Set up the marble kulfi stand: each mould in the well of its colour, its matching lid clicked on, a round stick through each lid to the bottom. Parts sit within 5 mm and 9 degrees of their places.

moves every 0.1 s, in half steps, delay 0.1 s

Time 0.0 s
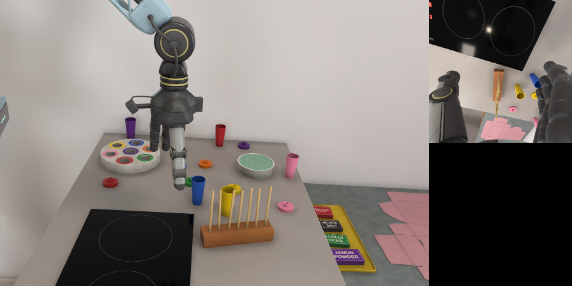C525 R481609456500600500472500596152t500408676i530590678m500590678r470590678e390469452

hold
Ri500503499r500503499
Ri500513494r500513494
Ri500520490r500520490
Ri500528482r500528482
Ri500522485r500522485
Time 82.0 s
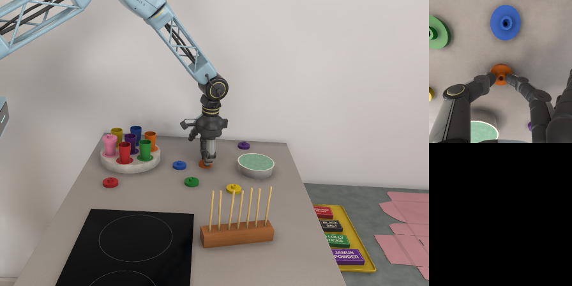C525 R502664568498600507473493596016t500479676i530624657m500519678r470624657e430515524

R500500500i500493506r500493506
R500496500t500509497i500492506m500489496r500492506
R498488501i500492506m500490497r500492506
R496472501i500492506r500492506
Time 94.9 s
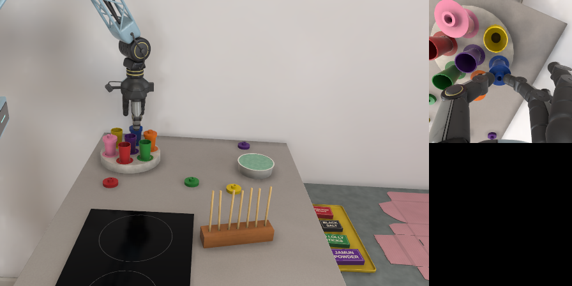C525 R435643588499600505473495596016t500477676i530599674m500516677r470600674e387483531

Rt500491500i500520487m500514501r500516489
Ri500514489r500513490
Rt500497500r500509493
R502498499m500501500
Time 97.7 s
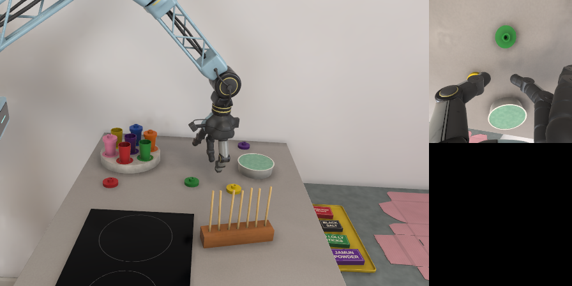C525 R514653536497600507463492592038t500468676i530617663m500530678r470625657e435510502

R561524461
R541518472501498497500i500505496
R522516484i500506495
R510508492499498498500
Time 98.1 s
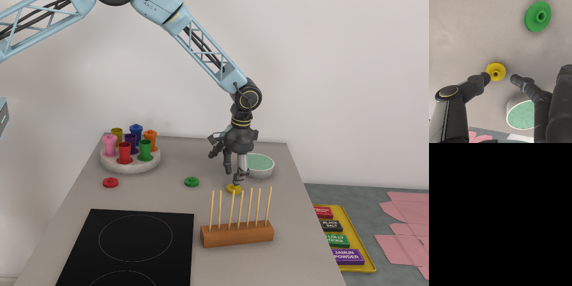C525 R525658529497600507461492592038t500468676i530617664m500530678r470625657e441518498

Ri500505496
Ri500505496
Ri500505496
R500502500t500501500i500503497m500498500
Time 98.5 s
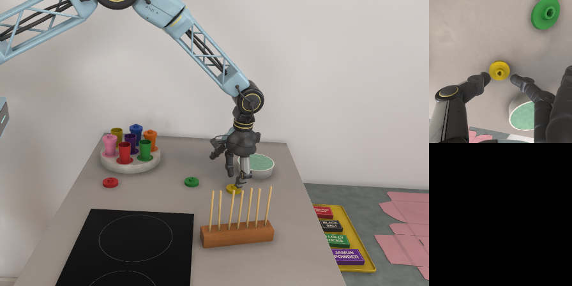C525 R526659528497600507461492592038t500468676i530622660m500530678r470625657e441518498

R500512500t500505500m500495500
R500520500i500502498m500495500
R500520500t500505500m500495500
R500516500t500505500m500495500
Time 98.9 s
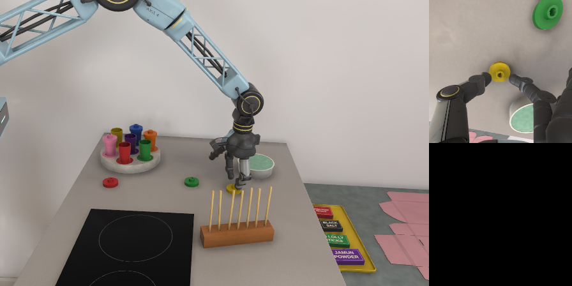C525 R526662528497600507461492592030t500472676i530624657m500525678r470625657e443520498

R500512500t500505500m500495500
R500510500m500495500
R500506500t500504500m500495500
Rt500504500m500495500
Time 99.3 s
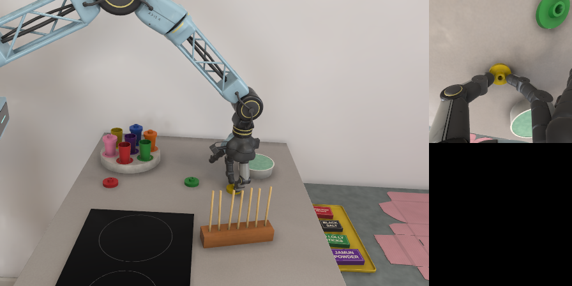C525 R526664528497600507461492592019t500477676i530625657m500520678r470625657e443521498

Rt500504500m500495500
Rt500501500m500498499
Rt500504498i500497503m500493497r500498502
Rt500507497i500493506m500489495r500494505
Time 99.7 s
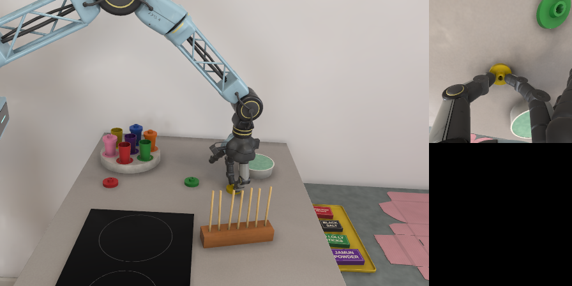C525 R526664528497600507461493592016t500478676i530624657m500517678r470625657e443521498

Rm500489496r500491508
R500496500t500508497i500492506m500489496r500492507
R500488500i500492506r500492506
R498470501i500492506r500492506e489482506
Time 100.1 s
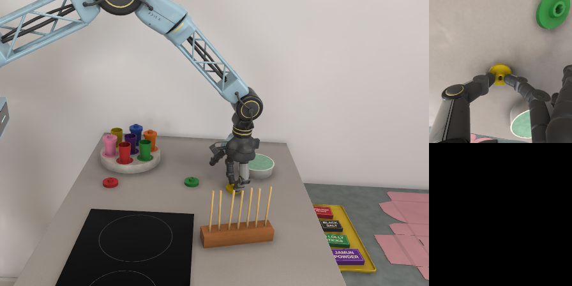C525 R526663528497600507461493592015t500478676i530615665m500516677r470615665e443520498

R492450502i500492505r500493505
R478430511i500492505
R462420519i500492505m500490497
R440426530i500492505
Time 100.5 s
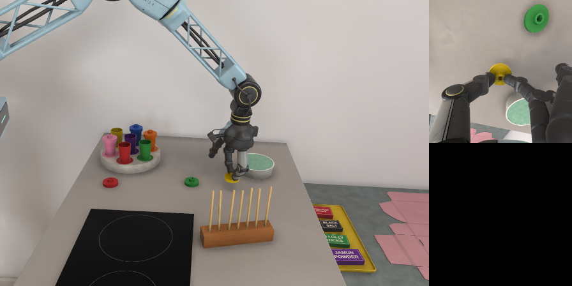C525 R521649530498600507461492592015t500478676i530606671m500516677r470607671e436510499

R422444538498500501500
R413464543
R408480547
R405488545
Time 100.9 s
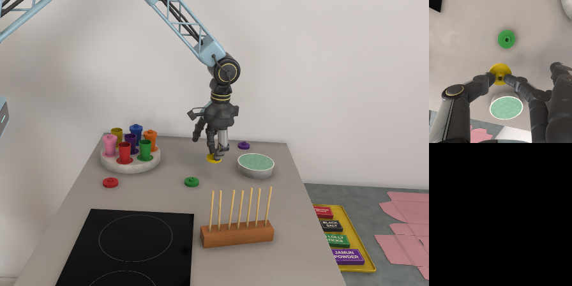C525 R503641539498600506461493592015t500478676i530600675m500516678r470606671e423496503

R405488545
R405488545e444462529
R405490545498500501500e445464531
R403490546e447466524
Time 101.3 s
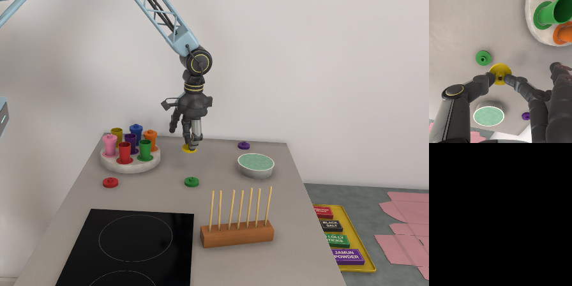C525 R482639550498600506461494592015t500478676i530600675m500516678r470606671e411487508

R405490545e447468519
R405490545e447472519
R405490545
R405490545500500500500
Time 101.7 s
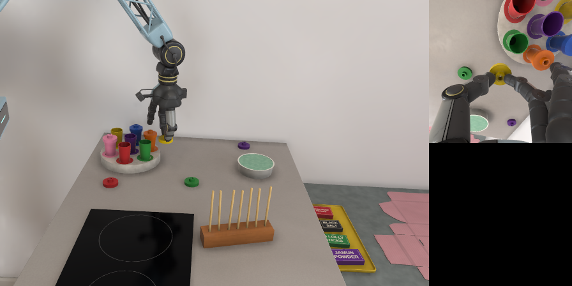C525 R461636560498600506461494592015t500478676i530600675m500516678r470606671e399481513

R405490545
R405490545
R406490547
R405492545498500501500
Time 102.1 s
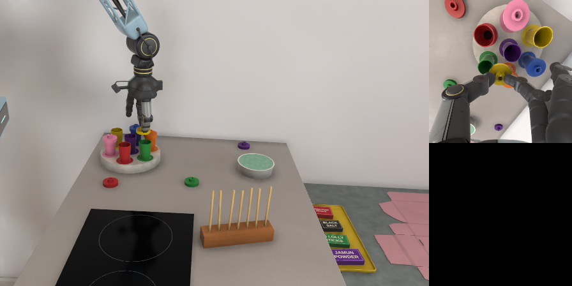C525 R440634570499600506461494592015t500478676i530600675m500516678r470606671e388476516

R405496545
R414504540
R431512533
R454520521
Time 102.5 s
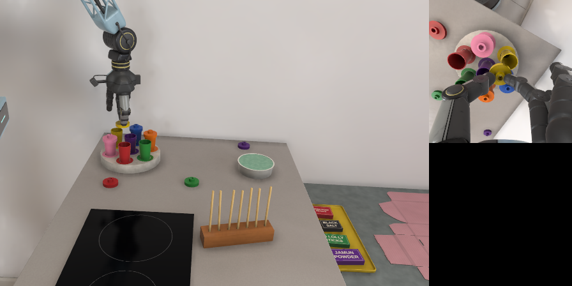C525 R422635578499600505461495592015t500478676i530600675m500516678r470606671e379474521

R477522512
R493514504
hold
hold
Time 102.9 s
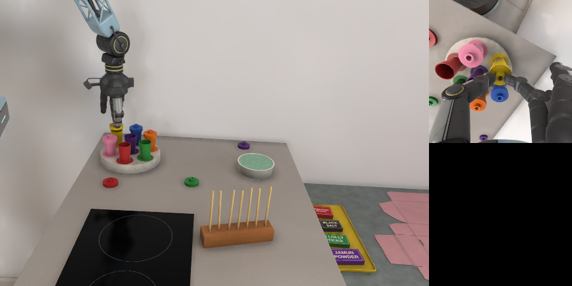C525 R418638580499600505461495592015t500478676i530600675m500516678r470606671e379475524

hold
R502508499e501504508
R502514499e506508511
R501516502501500502500e508508510
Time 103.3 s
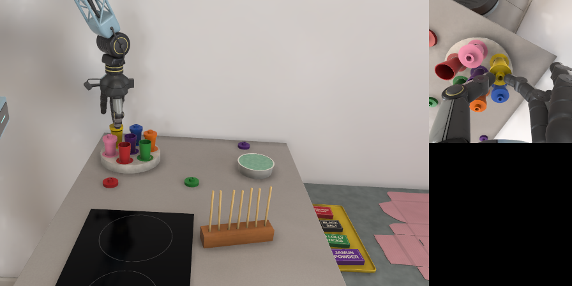C525 R419640580498600505461495592015t500478676i530600675m500516678r470606671e380476525

R501514502e507508508
R500514500
R500514500
R500516500
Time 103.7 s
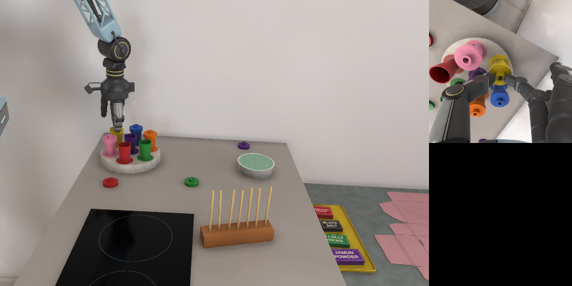C525 R419643580498600505461495592015t500478676i530600675m500516678r470606671e381478526

R500522500
R500526500
R497530499
R497530499
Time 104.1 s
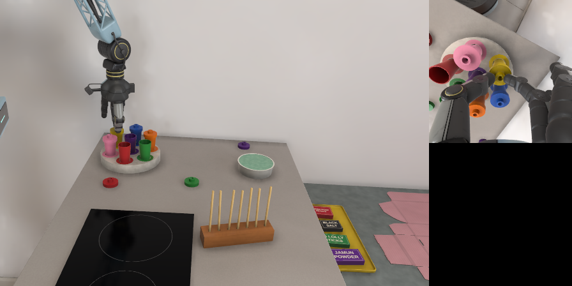C525 R419643580498600505461495592015t500478675i530600675m500516676r470606671e381478527

Rt500507499m500492498
R500520500t500505499i500502498m500494499r500504497
R497512499i500504497r500506496
R497504499t500506499m500493499r500507495
R499500498t500507498i500502499m500492498r500506496
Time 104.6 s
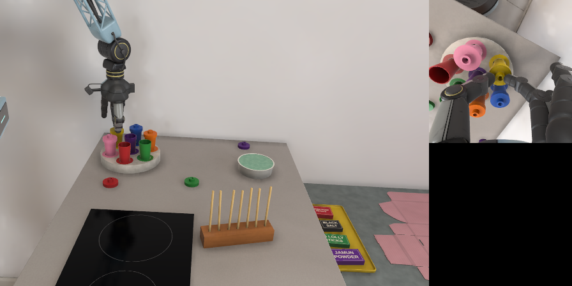C525 R419643580498600505461495592015t500478675i530602673m500516677r470608670e381478527

R500500500i500498501m500490497r500502498
Rt500508498i500495502m500489497r500499500
Ri500494503r500498501
Ri500495503r500494504
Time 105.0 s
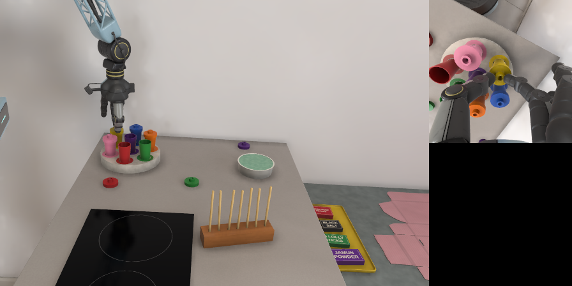C525 R419643580498600505461495592015t500477676i530600674m500516677r470610669e381478526

Rt500506498i500498501m500492497
R499500498t500502499i500501499m500498499r500499501
R499498498t500500499i500503498m500501500r500503498
R500498500t500499500r500504497
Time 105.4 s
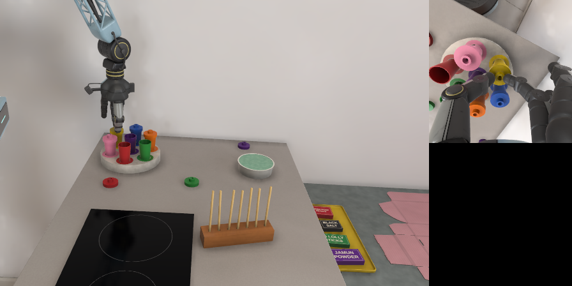C525 R419643580498600505461495592015t500477676i530597675m500516677r470606671e381478526

Rt500499500m500501500
Rt500498500m500501500
Rt500496500m500503500
R500498500t500493500i500508496m500509500r500505496
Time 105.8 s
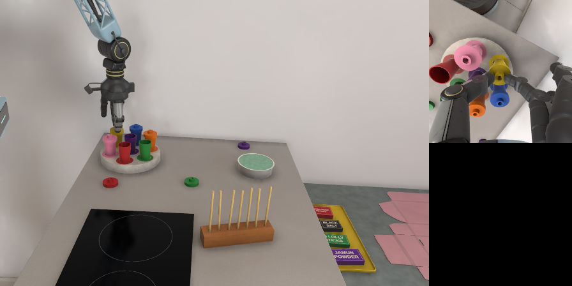C525 R419642580498600505461495592018t500476676i530600674m500517678r470609669e381477526

R500494500t500492500i500514492m500511500r500510493
R500488500t500495500i500516490m500510500r500512491
R503480497i500515490r500510492
R515470489500494500500i500512491
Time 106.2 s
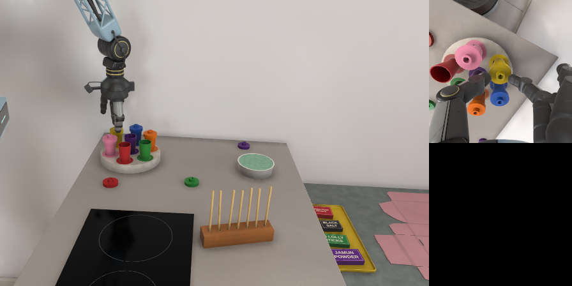C525 R419641580498600505461495592036t500469676i530614666m500528678r470620661e380476524

R533466479500490500500r500505496
R560476464500486500500i500504497
R581490451500482500500i500503497
R589500444501480502500
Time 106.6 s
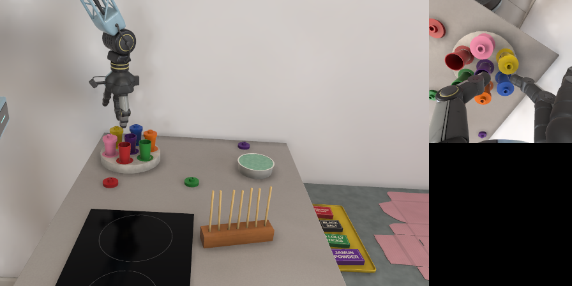C525 R428635574498600505453495588038t500468676i530623659m500529678r470624658e385475517

R589506444501480502500
R589508444500480500500
R588510446500482500500e549516476
R587510444500482500500e549518476
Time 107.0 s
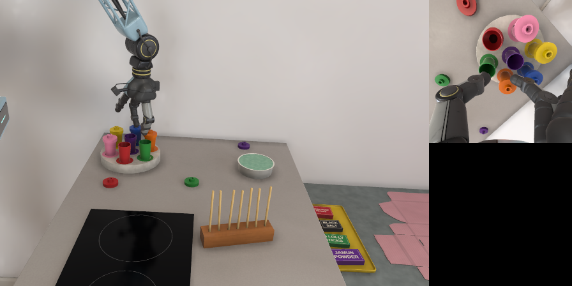C525 R448636562496600505440494580038t500468676i530625657m500529678r470625657e397478510

R589510444500480500500e551520471
R589508444500480500500e551522469
R587510444500482500500
R586514447502482499500
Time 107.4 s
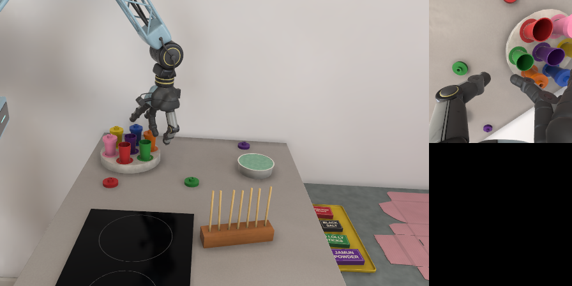C525 R467638550495600504429493570038t500468676i530625657m500529678r470625657e409484503

R584522448502480499500
R578540449499480498500
R568556457499482498500
R550566471500484500500
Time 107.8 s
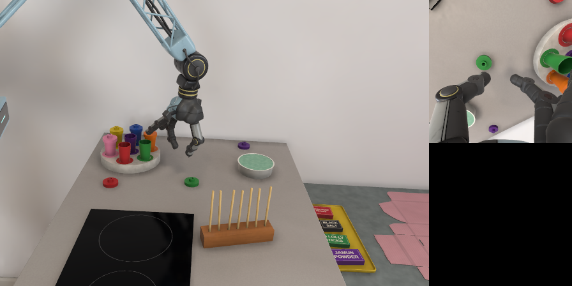C525 R485645539494600504419493558038t500468676i530625657m500529678r470625657e422493497

R530568482500486500500
R512554492499488498500
R501536497
R500516500501498497500
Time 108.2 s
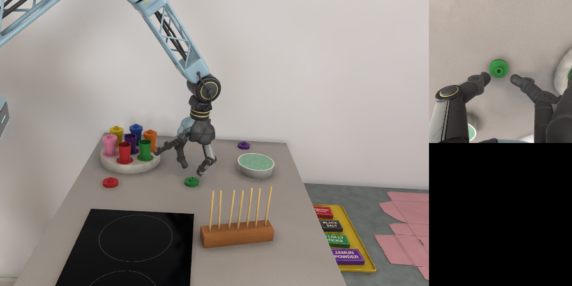C525 R491657535493600503413493550038t500468676i530625657m500529678r470625657e430501497

hold
R500500500500500500500
hold
Rt500502500m500499501
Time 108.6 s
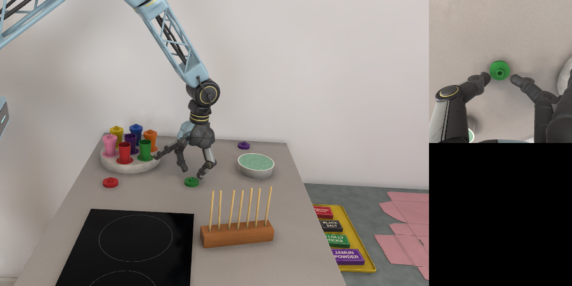C525 R491659535494600504413493549038t500468676i530625657m500529678r470625657e431502497

R499510498t500505500m500496501e502504508
R499520498m500496500e507512508
R500522500t500505500m500494500e508514506
R500516500t500505500m500494500
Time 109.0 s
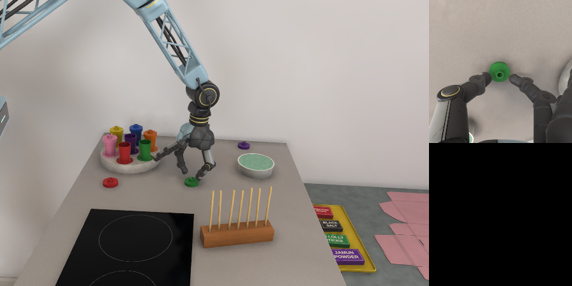C525 R491662535494600503413493549031t500472676i530625657m500526678r470625657e432504498

R500512500500498500500t500505500m500495500
R498510501t500505500m500494500
R500506500500500500500t500505500m500494500
R500502500t500505500m500495500
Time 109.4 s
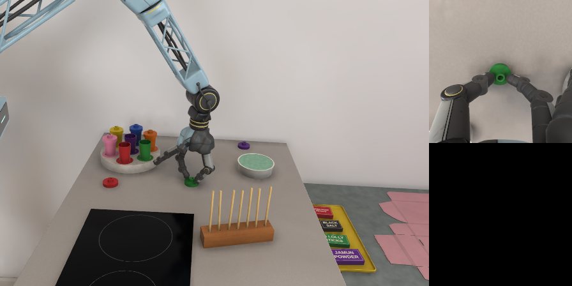C525 R491664535494600503413493549019t500478676i530625657m500520678r470625657e433505498

Rt500502500m500499500
Rt500503499i500499501m500495498r500499501
Rt500505498i500493506m500490496r500495504
Rt500508497m500487495r500493506
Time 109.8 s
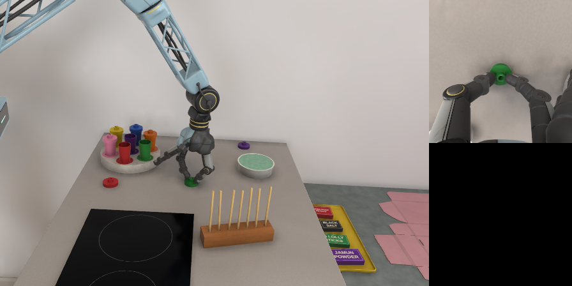C525 R491664535494600503413493549016t500479676i530623658m500518678r470624658e433505498

R498502501i500492506r500493506
R498496501i500492506r500492506
R498488501i500492506r500492506
R498470501500496500500t500509497i500492505r500492506
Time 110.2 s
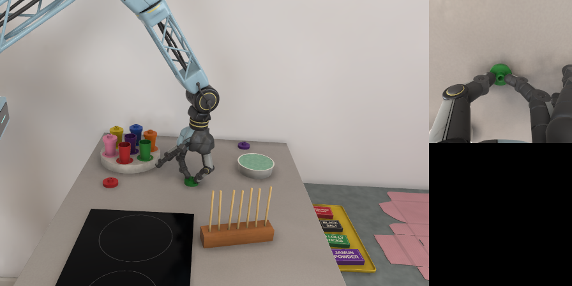C525 R491663535494600503413493549015t500479676i530613666m500517678r470614666e432504498

R492450502500492500500i500492505r500492505
R480428511500488500500i500492505r500492505
R466416519499484498500i500492505r500494504
R445420532499482498500i500492505r500493504
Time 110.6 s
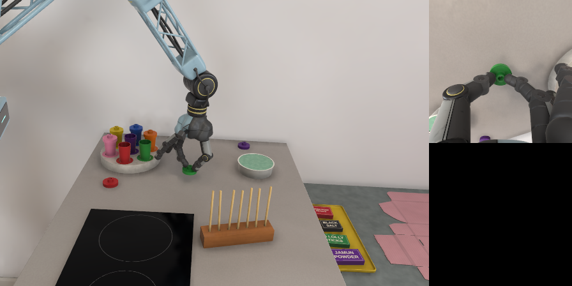C525 R487649537495600503409494541015t500479676i530604672m500517678r470605671e424495496

R429434542500482500500i500493504r500495503
R419452547498482501500r500498501e441452519
R411466550498480501500r500498501e443460525
R408476553500480500500
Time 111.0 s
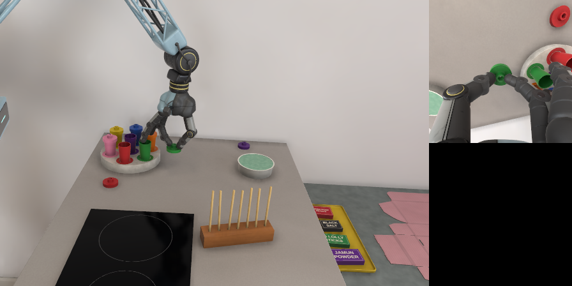C525 R470637547495600501404495527015t500479676i530598675m500517678r470601674e411484499

R409482550500482500500
R418490545499484498500
R429502542500486500500
R452514528499490503500
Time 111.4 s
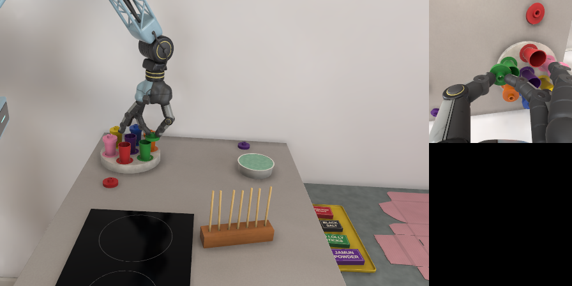C525 R451635558497600501401497515015t500479676i530597676m500517678r470600675e402479503

R477520512500494500500
R492514502
hold
R500500500501500502500
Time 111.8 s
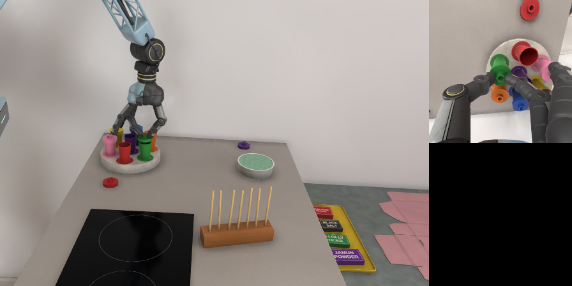C525 R448638559497600500401497512015t500479676i530597676m500517678r470600675e402479505

hold
hold
R500506500
R501514497502500499500
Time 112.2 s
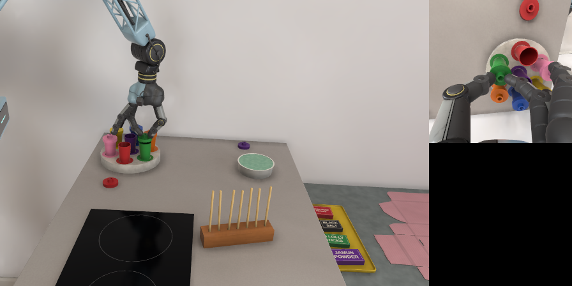C525 R448639559496600500401496512015t500479676i530597676m500517678r470600675e403480505

R501516497
R500514500
R500512500
R500514500
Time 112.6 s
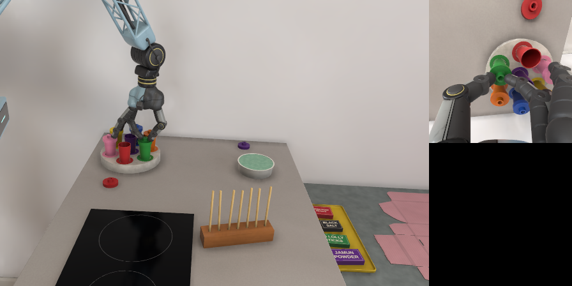C525 R448642559496600501401496512015t500479676i530597676m500517678r470600675e405481506

R499516498
R499522498
R500528500
R500532500
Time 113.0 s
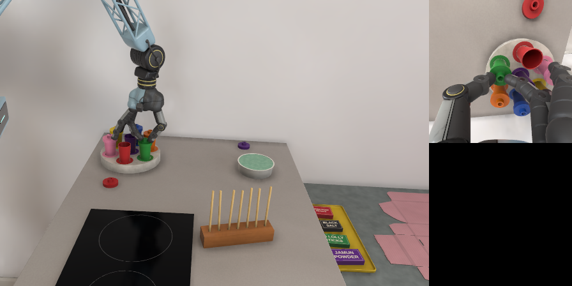C525 R449643559497600502401497512015t500479676i530597676m500517677r470600675e405482507

R497530499
Rt500508497i500499500m500489498r500499500
R497522499t500506498i500502499m500493499r500501499
R497512499i500505497m500492499r500503498
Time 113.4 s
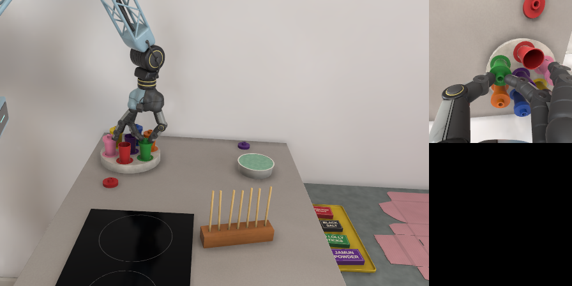C525 R448643559497600502401497512016t500478676i530597676m500517676r470599675e405482507

R499506498
R499500498t500508498i500502498m500490498r500501499
Ri500498501m500489497r500498501
Rt500509497i500496502r500496502
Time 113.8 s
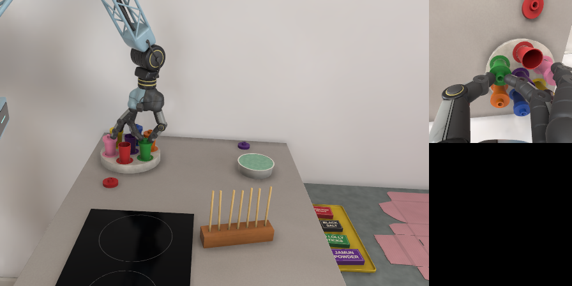C525 R448643559496600501401496512015t500478676i530600673m500517677r470601673e405482506

Ri500496502m500489496r500495502
hold
Ri500498501r500497501
R500500500t500504498i500506497m500495498r500507497
R500498500t500496499i500517491m500505500r500516491
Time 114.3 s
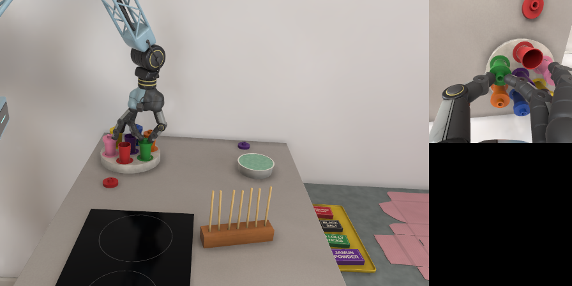C525 R448643559496600501401496512015t500478676i530597675m500517677r470596675e405482506

Rt500491500i500522487m500512501r500522487
Rt500490500i500518488m500513501
Ri500511492r500514489
Rt500496500i500506494r500509493
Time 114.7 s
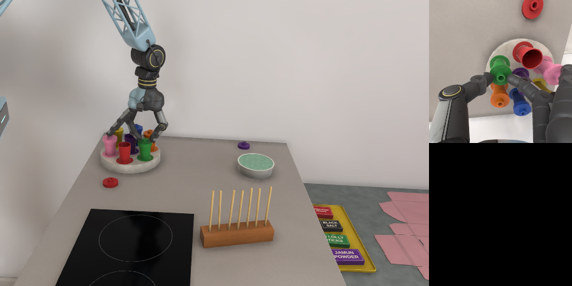C525 R448643559496600501401496512033t500470676i530619662m500527678r470618663e405482506

R500498500t500499500i500505495m500501500
R500494500
R499486498
R497478497
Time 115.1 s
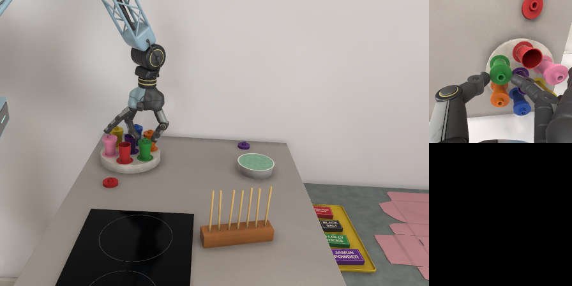C525 R448642559496600501401496512038t500468676i530624657m500530678r470625657e404481505

R492468488
R481462475e466472479
R464480447499500503500e466470473
R448506424
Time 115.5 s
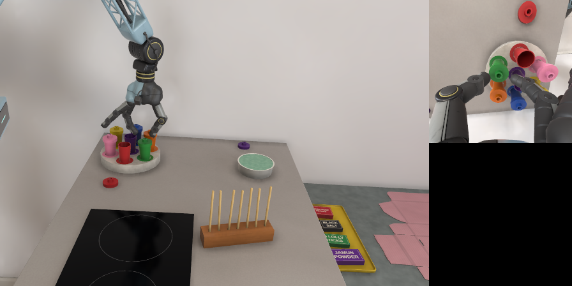C525 R445635555496600501401496512038t500468676i530624657m500530678r470625657e398475501

R446528417501500502500
R446540419501500502500
R448550422499500503500
R452560429499500504500
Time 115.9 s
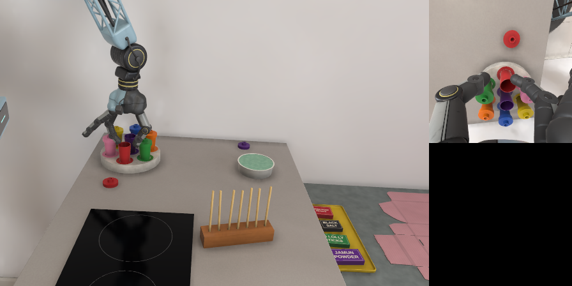C525 R433642537495600501401495512038t500468676i530624657m500530678r470625657e397473495

R464566447
R475566462499500503500
R485552480
R494536494
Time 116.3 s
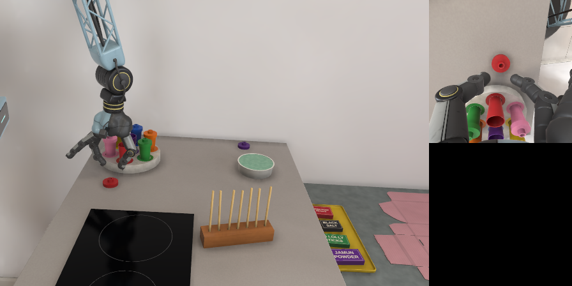C525 R426656527493600501401493512038t500468676i530624657m500530678r470625657e405479497

R499518498
hold
R500498500
hold
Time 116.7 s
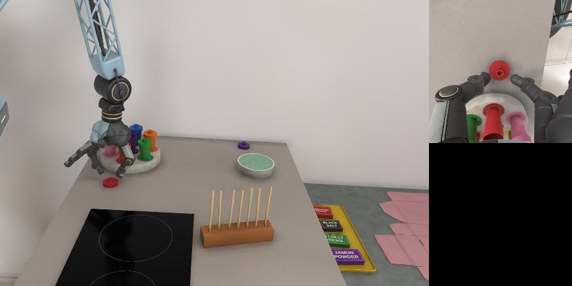C525 R426659526493600501401493512038t500468676i530624657m500530678r470625657e407481498

R500500500t500502500m500499500
R500510500t500505500m500495500
R499520498t500505500
R500522500t500505500m500495500
